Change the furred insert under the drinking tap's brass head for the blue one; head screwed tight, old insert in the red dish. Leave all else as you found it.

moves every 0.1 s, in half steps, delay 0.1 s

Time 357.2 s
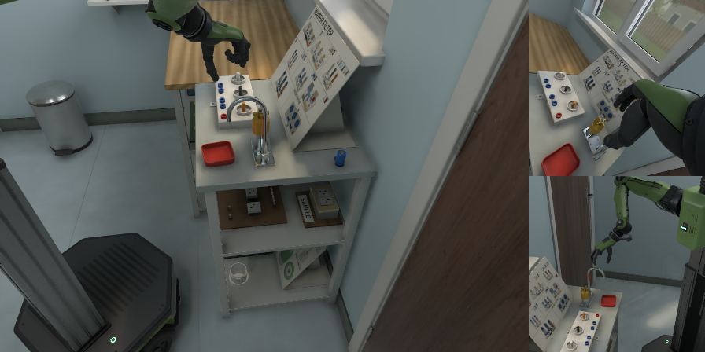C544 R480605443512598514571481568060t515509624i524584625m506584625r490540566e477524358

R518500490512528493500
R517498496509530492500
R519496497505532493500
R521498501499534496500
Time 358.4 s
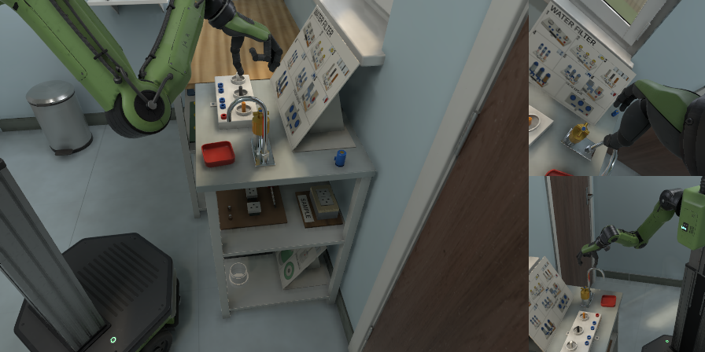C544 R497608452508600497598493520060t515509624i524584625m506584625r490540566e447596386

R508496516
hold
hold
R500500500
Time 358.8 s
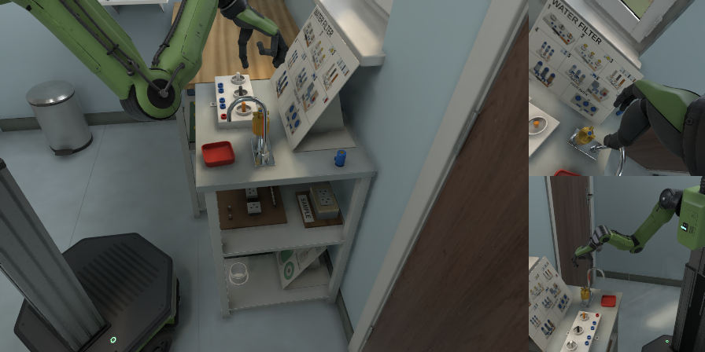C544 R499608458501600494598500520060t515509624i524584625m506584625r490540566e448596396

R501504502
R500512500e500512500
R499526498e500528500
R500540500e500540500
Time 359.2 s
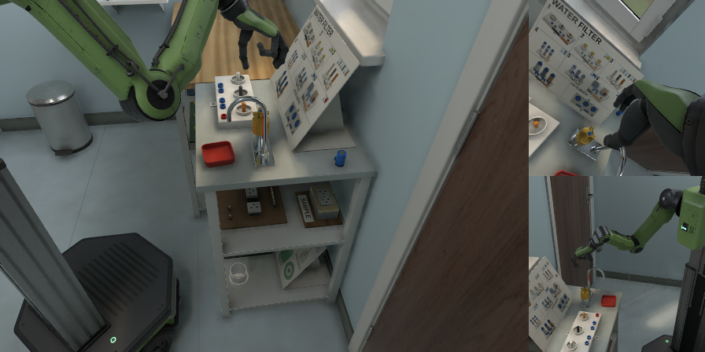C544 R499609458501600494598500520060t515509624i524584625m506584625r490540566e448597396

R500550500e496544498
R498550501e496544498
R498546501e497544500
R498544501e500544500
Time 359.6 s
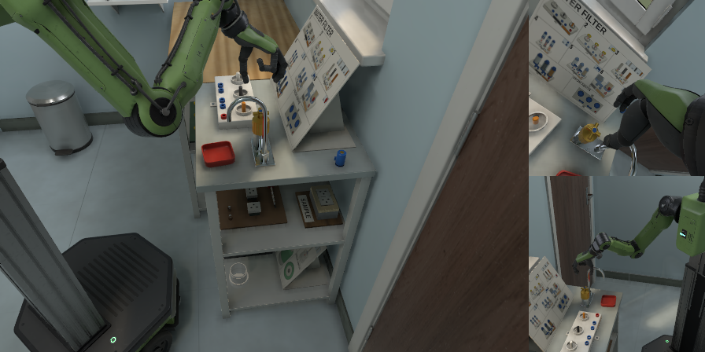C544 R499619457501600495598500520060t515509624i524584625m506584625r490540566e447606395

R500544500e500544500
R500542500e501542502
R500542500e501542502
R498542501e501542502
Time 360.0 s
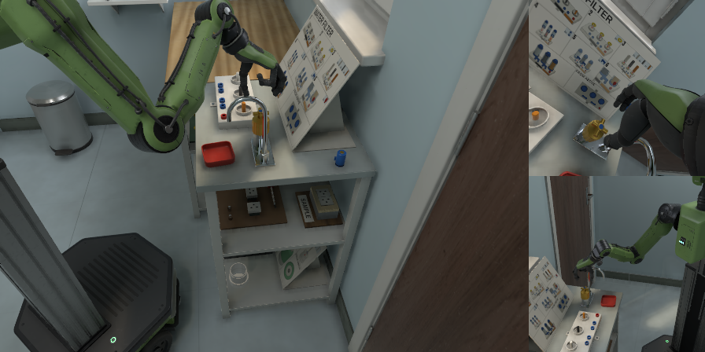C544 R499629457501600495598500520060t515509624i524584625m506584625r490540566e447616395

R498538501e503542503
R500526500e505536506
R501510502
hold
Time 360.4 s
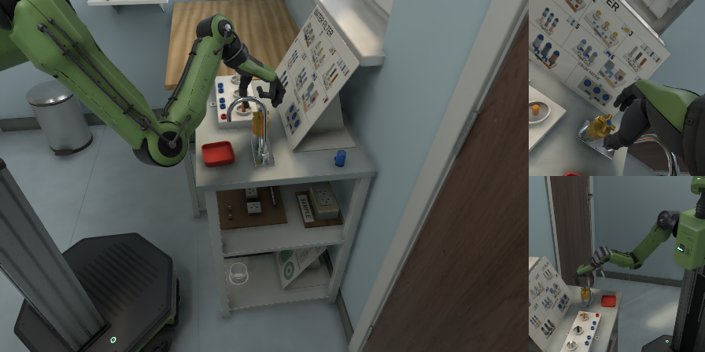C544 R499637457501600495598500520060t515509624i524584625m506584625r490540566e448625396

hold
hold
hold
R500520497501502502500t500502500i500499500m500499500
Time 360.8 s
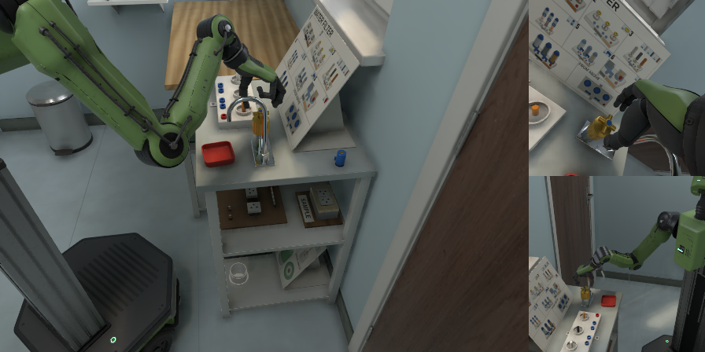C544 R499637458502600495598499520060t515509624i524584625m506584625r490540566e448625396

R500536497t500501500
R500546497504502502500
R502548499506502501500t500501500
R500542500506500501500t500506500i500497500m500497500r500500499
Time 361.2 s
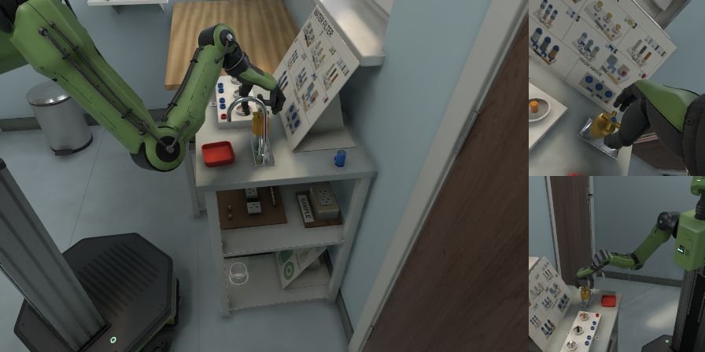C544 R499643457500600496598500519058t515510624i524583625m506583625r490540566e446626393

R500534500504500499500t500501500i500499500m500499500r500500499
R500518500r500500501
Rr500500501
R498500501500500500500
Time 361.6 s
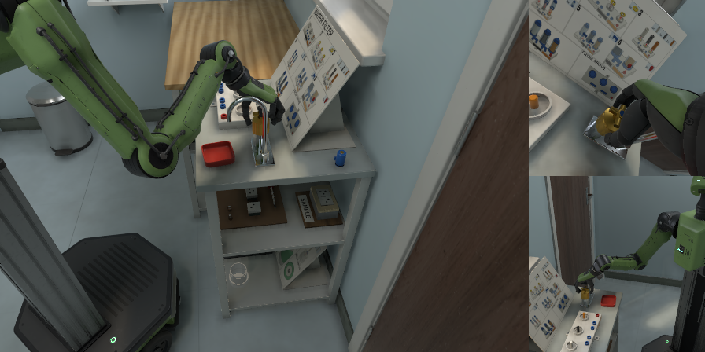C544 R499650457500600499598500518055t515512624i524582625m506582625r490540566e443627390

Rt500504500i500496500m500496500
Rt500505500i500495500m500495500
Rt500505500i500495500m500495500
Rt500504500i500495500m500495500
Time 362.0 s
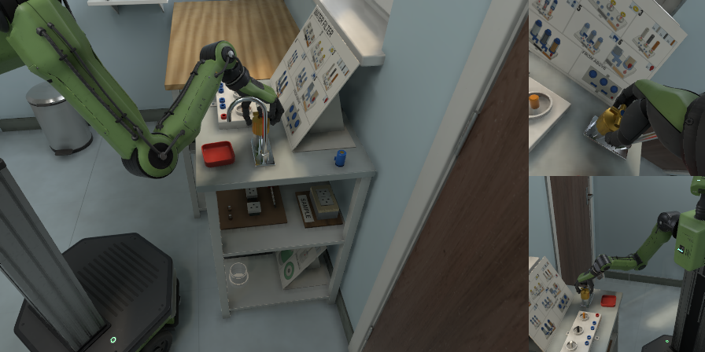C544 R499650457500600499598500518048t515515624i524578625m506578625r490540566e443628390

Rt500504500i500499500m500495500
Rt500499500m500495500
Rt501517497i499491499m500492498r500500498
R500500500t503535490i498481496m500484494r500500497
Rt505547480i498475493m499478490r500500497
Rr500500497
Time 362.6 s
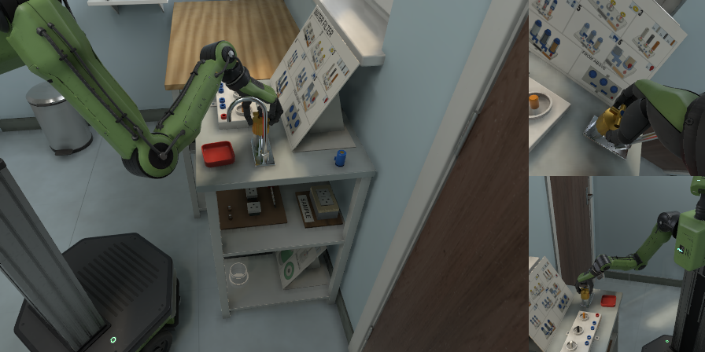C544 R499650457500600499598500518041t515519624i524576625m506573625r490540565e443628390

Rt505547479i497473492m500477491r500500497
Rr500500497
Rr500500497
R501500502499498498500
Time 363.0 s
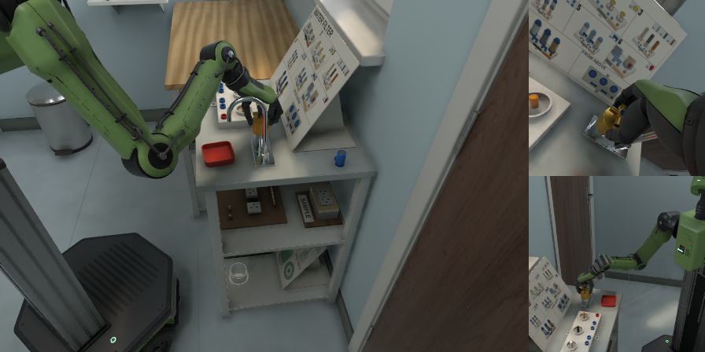C544 R499650457500600499598500518039t516520624i524575625m506573625r490540561e443628390

R500500503493488498500r500501497
R500500503487480497500
R500500503486476496500
R498500504485474494500t501547479r500501499
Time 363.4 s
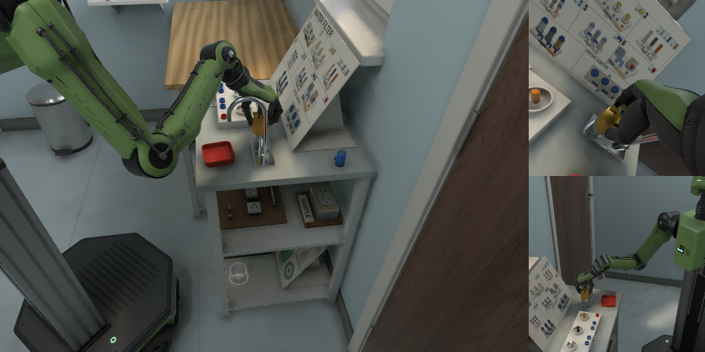C544 R499650457501600495597500525039t519520624i524576625m506572625r490541557e443628391

R498500504485472494500
R498500504486472493500t497547480m500479491r500501499
R497500505488472492500
R497500505488472492500t496547480r500501499
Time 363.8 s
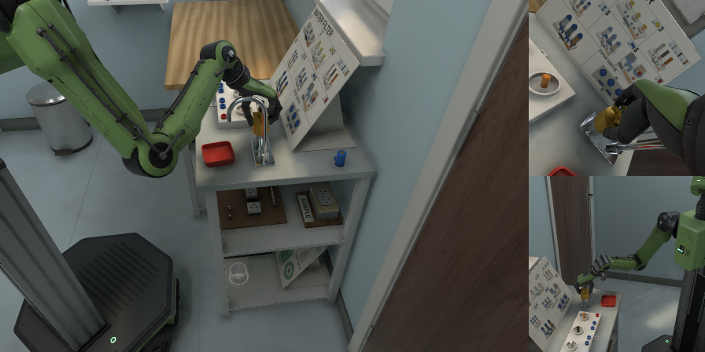C544 R499650457507599485591500543039t521520624i524576625m505571625r490542556e443628391

R498500504488472492500
R498500504488472492500t496546480m501478490
R497500503487474490500
R498500501488474489500
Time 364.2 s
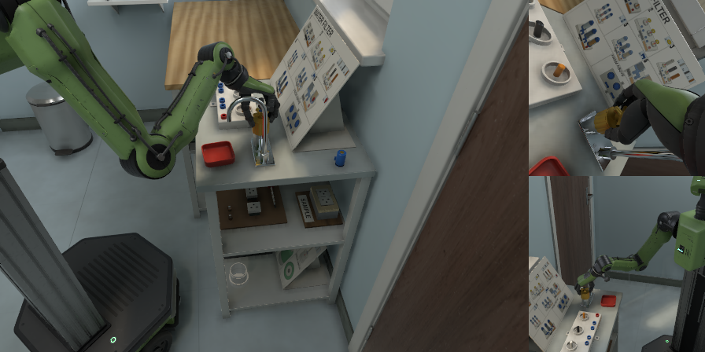C544 R499650458516596479580500559039t516520624i524576625m505572626r490543555e441628391

R497500500488474489500
R497500500488474489500t504547480i497475493
R497500500488474489500
R497498500488476489500t504537488i498481496m499482493
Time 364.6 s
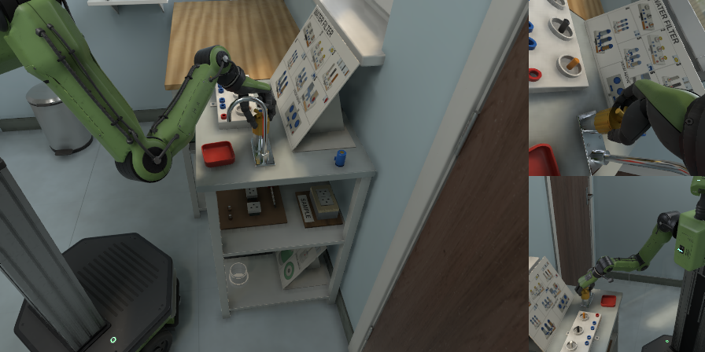C544 R499651458528593476567499574039t512520624i524575625m506573626r490543555e440629389

R499498498492486494500t501513498i499493499m500493498
Rt500499500i500501500m500501500
Rt500498500i500502500m500502500
Rt500498500i500503500m500503500
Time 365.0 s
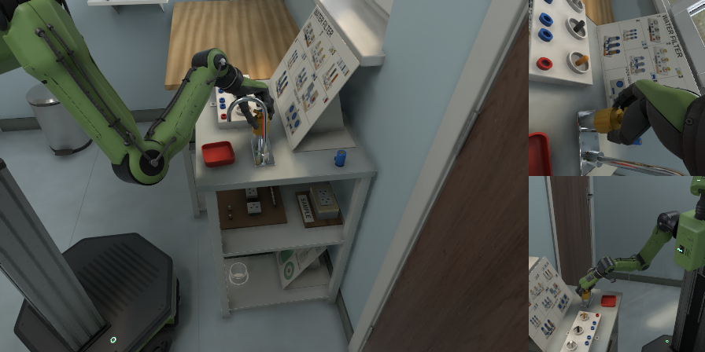C544 R499651458535590475559499581042t512518624i524576625m506574626r490543555e439629387

Rt500497499i500503500m500503499
Rt501491499i499510500m500509499r500498504
Rt502493500i499508500m500506499r500497506
Rt502497501i500503500m500503500r500498508
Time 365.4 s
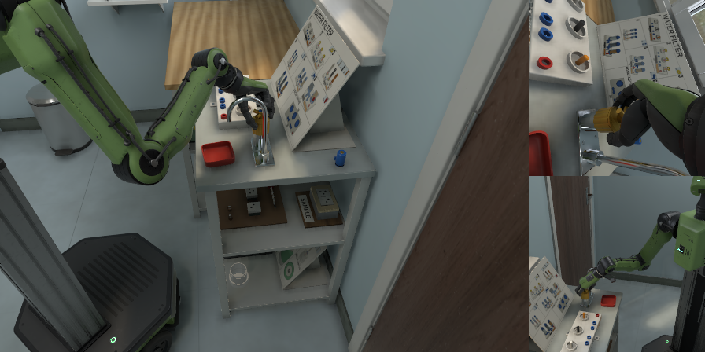C544 R499650458535590474559500581052t512514624i524582625m506580626r490543556e439629387

Ri500497500
Ri500496500r500500504
Rt501501500
hold
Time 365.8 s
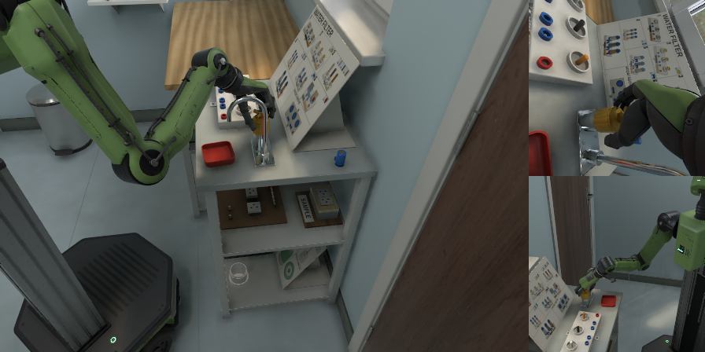C544 R499650458535590474559500581057t514510625i524583625m506583625r490540565e439629387

Rr500500501
hold
R498498501
R498492504505508503500
R497486505509516508500
R497482505510520509500
R497480505510522509500t500501500m500499500
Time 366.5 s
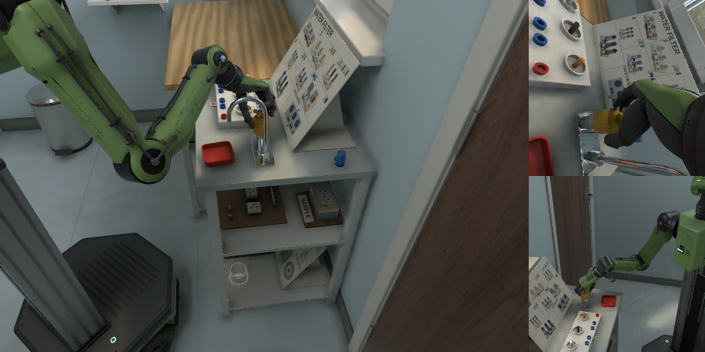C544 R499649458531592476564499577056t515511624i524582625m506583625r490540566e439629389

R498482507510522509500t500506499i500497500m500497499r500500499
R501486507509522511500t500502500i500498500m500498500r500499500
R501488507508522509500t501508500i500495500m500496500r500500499
R504488507508520509500t500501500i500498500m500498500r500500501
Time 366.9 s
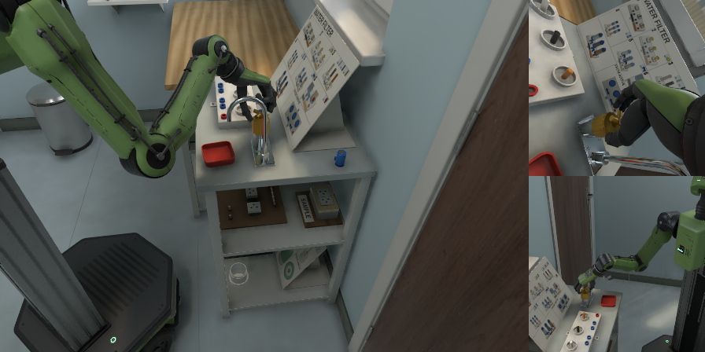C544 R498645460521595478575499566051t515515624i524580625m506580625r490540566e441629393

R508492506506518508500t500505500i500497500m500497500r500501500
R514496504504514505500t500499500i500500501m501500500r500500501
R513498500501510502500t500504500i500498500m500498500r500500499
R512498495502506499500t500498500i500499500m500499500r500499500
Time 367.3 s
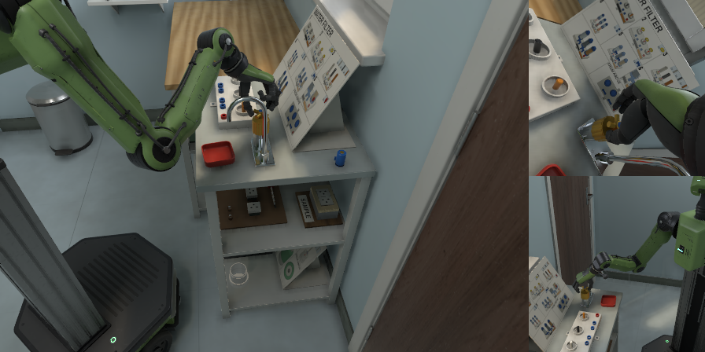C544 R499644461512597481584500555044t515518624i524578625m506578625r490540566e444628397

R509498490502506499500r500500501
R508500485502508499500r500500501
R515500480500510497500t499499500
R525500477500512497500t497499500
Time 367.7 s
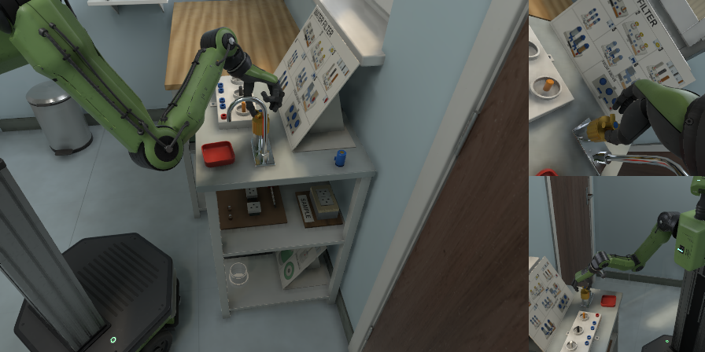C544 R501643460512598481586499550045t517517624i524577625m506577625r490540566e445627395

R536500483500512497500
R541500497502510499500t496501500
R539498519502500499500t496503500
R529498541500490500500t498505500
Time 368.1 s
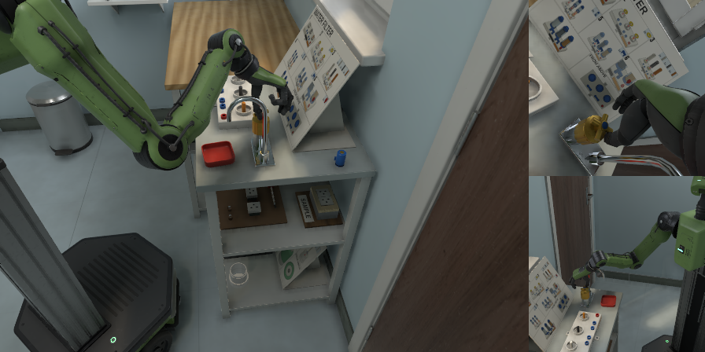C544 R508643456512597481590498543049t515513625i524577625m506577625r490540567e449624394

R504500551497482503500t500506500
R480500551498478504500t502507500
R460500536498480504500t504506500
R449500514500486503500t506504500
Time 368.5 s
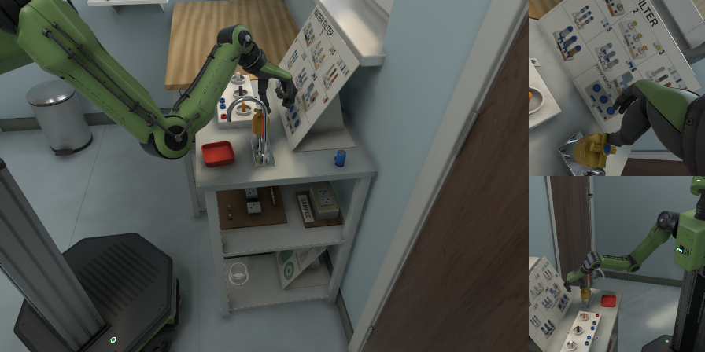C544 R509643466512597481585500553045t509517624i524577625m506577625r490540567e449625403

R452500486t507500500
R465498461500506500500t506496500
R489498446502516499500t504494501
R514500444502522496500t501490501
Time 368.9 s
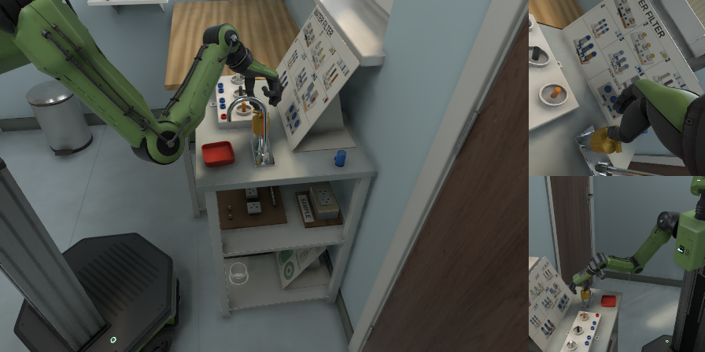C544 R500643465512597481583500556036t516526623i524577625m506577625r490540567e444627400

R535500458502522496500t498490501
R549500478502520496500t495492501
R550500508502508499500t494497500
R541500531500496500500t494502500
